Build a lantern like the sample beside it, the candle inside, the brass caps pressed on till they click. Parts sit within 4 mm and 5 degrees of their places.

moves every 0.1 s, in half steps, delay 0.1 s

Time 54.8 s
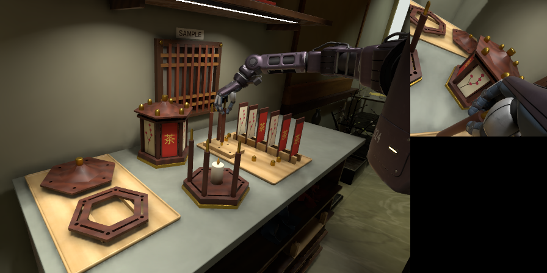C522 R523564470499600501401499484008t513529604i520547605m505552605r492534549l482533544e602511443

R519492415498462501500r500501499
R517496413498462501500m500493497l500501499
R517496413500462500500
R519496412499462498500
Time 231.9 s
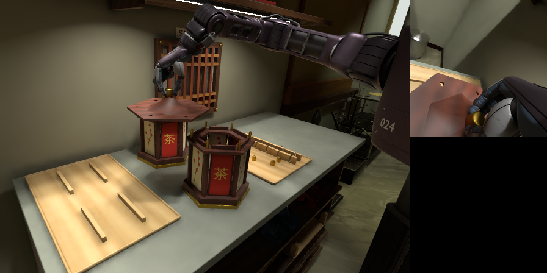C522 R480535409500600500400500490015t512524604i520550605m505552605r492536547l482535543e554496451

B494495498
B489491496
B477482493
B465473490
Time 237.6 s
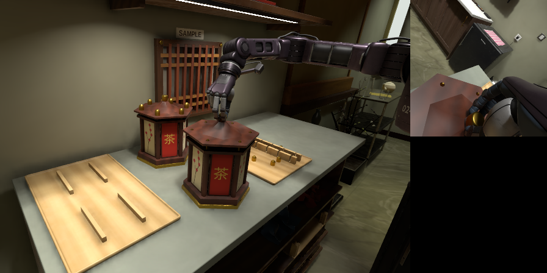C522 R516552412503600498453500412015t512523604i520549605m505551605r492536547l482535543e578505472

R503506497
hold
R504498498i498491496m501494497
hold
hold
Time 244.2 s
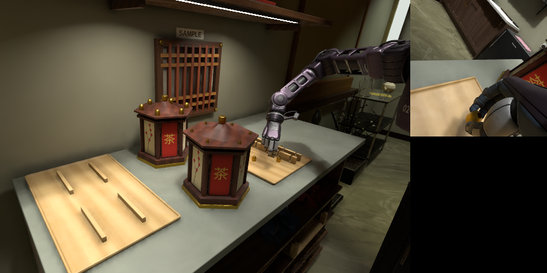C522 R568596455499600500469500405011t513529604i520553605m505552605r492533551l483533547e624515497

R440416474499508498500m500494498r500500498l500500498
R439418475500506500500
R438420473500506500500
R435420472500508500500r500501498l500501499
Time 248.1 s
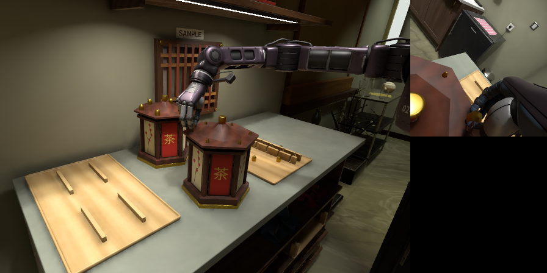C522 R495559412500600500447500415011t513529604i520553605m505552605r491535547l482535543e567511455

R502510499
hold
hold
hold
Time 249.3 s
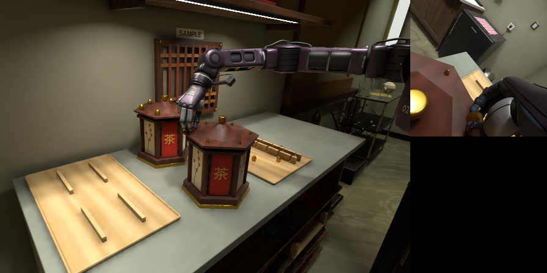C522 R495561412500600500447500415011t513529604i520553605m505552605r491535547l482535543e567512455

Rt500497500i500504500m500503500r500499500
Rt500497500m500504500
hold
Rt500497500i500499500r500500502l500499502
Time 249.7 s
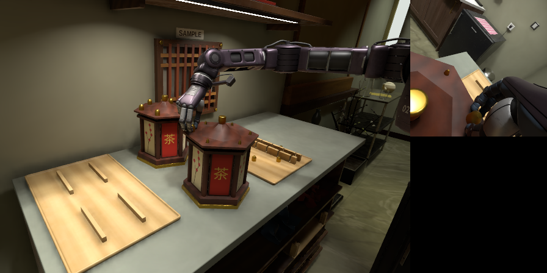C522 R495561412500600500447500415018t513525605i520556605m505556605r492535547l482535543e567512455

Rt500497500i500499500r500499505l500499503
Ri500500501r500499504l501498503
R502488499l501499504
R502480499i500501500r500500502
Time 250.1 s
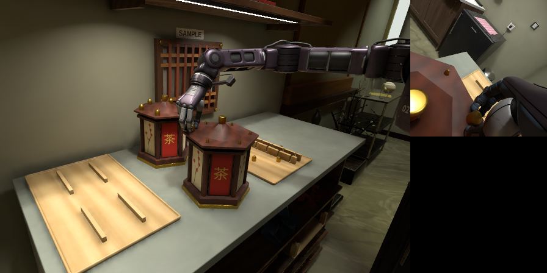C522 R495561412500600500447500415021t512523605i520556605m505557605r492534551l482533546e567512455

R504476498m501500500l500500503
R503478497r500500502
R503486497r500500502
Rl500500501
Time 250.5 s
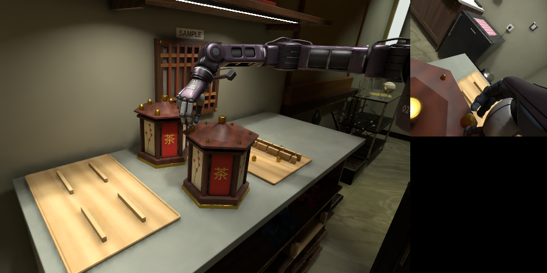C522 R495556412500600500447500415022t512522605i520557605m506557605r492533553l482533549e567510456

Rr500500502
R502498499t500505500i500496500m500495500
hold
Rt500505500i500496500m500494500
Rt500505500i500495500m500494500
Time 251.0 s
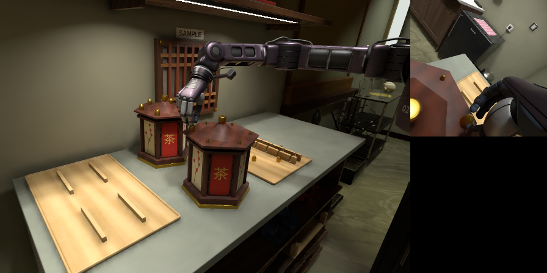C522 R495556412500600500447500415014t513526605i520553605m506552605r492533556l482533550e567510456

Rt500504500
Rt500501500i500499500m500499500
Rt501512496i499495498m499494497r500500499l500500499
Rt500501500i500498500m499500500r500501500l501500500
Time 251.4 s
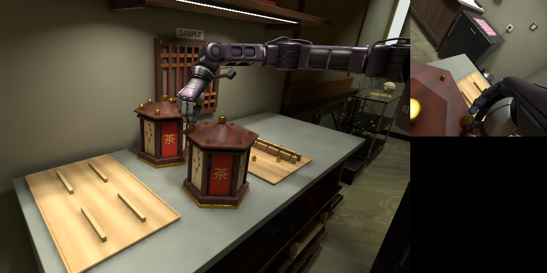C522 R495556412500600500447500415006t513530605i520550605m506548605r492533556l482533550e567510456

R503500497
R503506497m500502501
R504514498
R502516499
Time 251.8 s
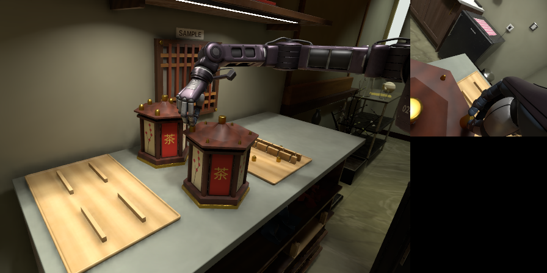C522 R495557412500600500447500415004t513532604i520548605m505547605r492534556l483533550e567510456

R502520499
R502524499m501501501
R502526499
hold
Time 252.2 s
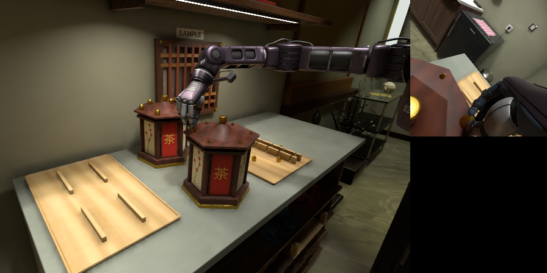C522 R494558412499600499446499416006t512529605i520548605m505547604r492534556l483533550e567512455

R503524501t500503499
hold
Rt501504499m501502503
R503520501t501496499i500507500m501511503
R503508501t501494499i500510500m501514503
R503490501i499508500m500512501
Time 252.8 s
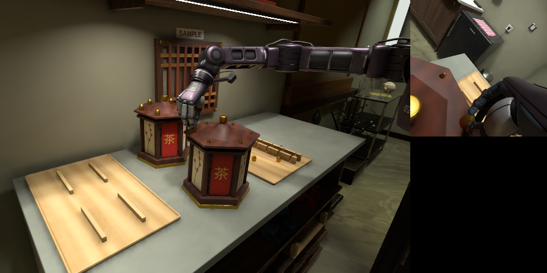C522 R495559412499600500446499416010t511528605i520550606m506550606r492534556l483533550e567512455

R503464501t501491500i499509500m499508499
R511456506500498500500i500505500m499503499
R529460520500492500500t500495501m499500499
R544468540500486500500
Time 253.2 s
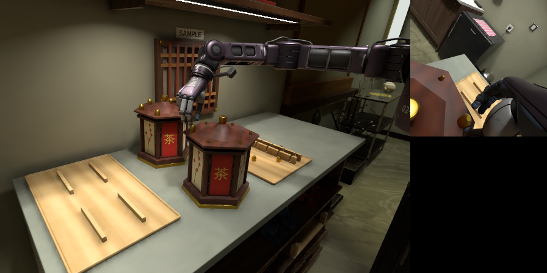C522 R495554413500600500447500415031t513519604i520561605m506562606r492534556l483533550e568510457

R560478557500480500500i500499500e541490567
R573488566500476500500e552496573
R581498565500474500500t500501500e558504573
R587508562499474498500e560506567
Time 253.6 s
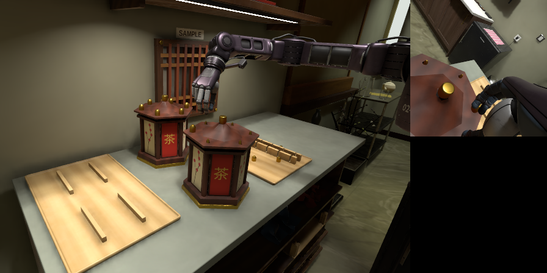C522 R507549424500600500459500409032t513517605i520561605m505561606r492534556l483533550e576508470

R589514557499474498500
R590518555499472498500
R588526551500472500500
R586538547502472499500
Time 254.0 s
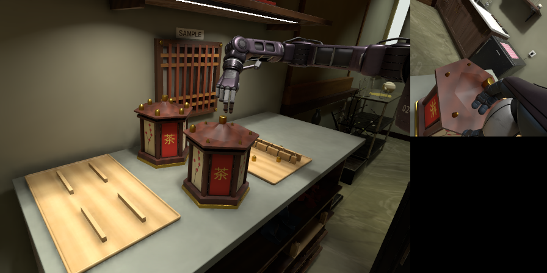C522 R525552437500600500477500403031t513518605i520561605m505561606r492534556l483533550e590509483

R585548544501470497500
R582556538501470497500
R579562535501472497500
R577564536500472500500
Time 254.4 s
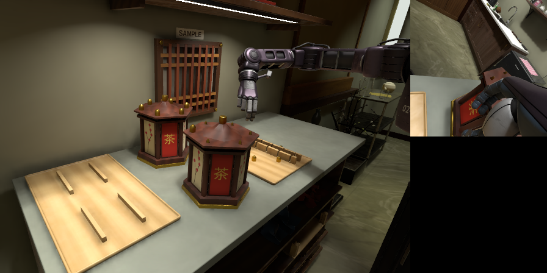C522 R543562447500600500498500400031t513518605i520561605m505561606r492534556l483533550e603513491

R574564535500472500500
R574566535502472499500
R573566536502472499500
R572568534502472499500
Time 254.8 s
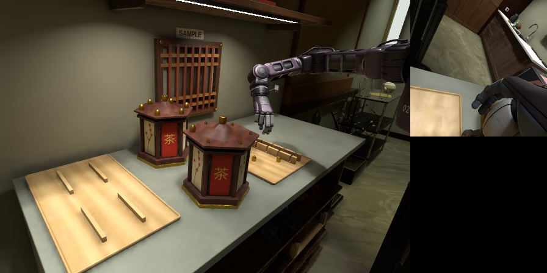C522 R559576455500600501519501402031t513518605i520561605m505561606r492534556l483533550e613515494

R572568534502472499500
R567566534500472500500
R559562529500476500500
R546556521502482499500
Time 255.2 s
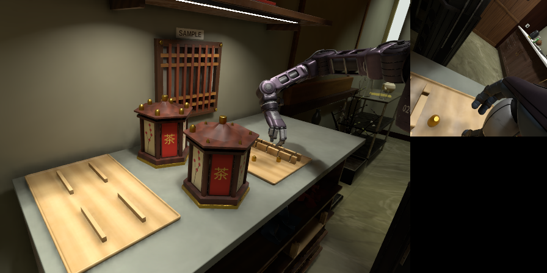C522 R574590462499600501539501408031t513518605i520561605m505561606r492534556l483533550e619516496

R527544512502490499500
R511530504
R502514499
hold
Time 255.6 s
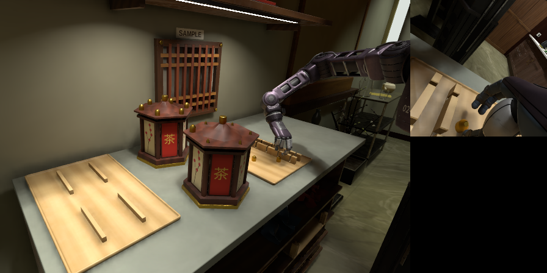C522 R581600466500600501546501411031t513518605i520561605m505561606r492534556l483533550e620518496

hold
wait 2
R499500498
R497500497
hold
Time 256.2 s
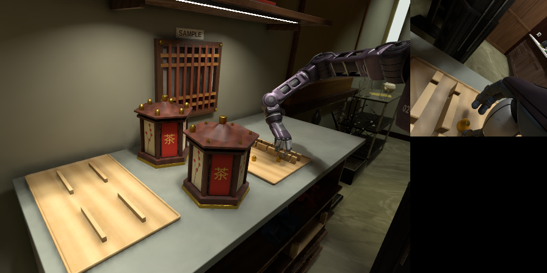C522 R581601466500600501546501411031t513518605i520561605m505561606r492534556l483533550e620519496

hold
hold
R503514497t500503500i500499500m500499500e490500498
R502528495497500499500t500507499i500497500m500497499r500500499l500500499
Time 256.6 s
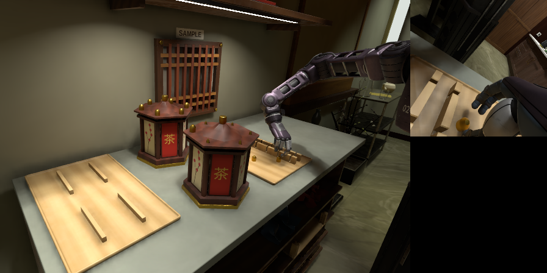C522 R581601465500600501546501411031t513518605i520561605m505561606r492534556l483533550e619519496

R500534496t500506500i500495500m500495500r500499500l499500500
R501532497t500505500i500495500m500495500
R501520497t500504500i500495500m500496500l500500501
Rt500505500i500495500m500495500
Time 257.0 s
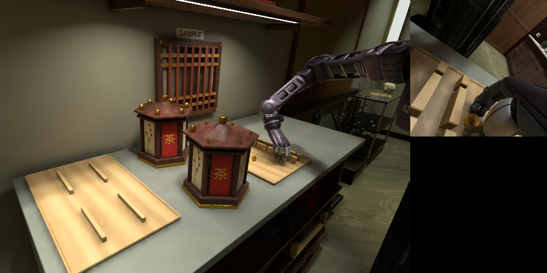C522 R581608465500600500546500411020t513524605i520556605m505556605r492533555l482533550e616521495

R501500497t500505500i500495500m500495500
Rt500505500i500494500m500495500
R501500497t500502499i500499499m500499499
Rt500507498i499497499m500498499r500501499l500500499
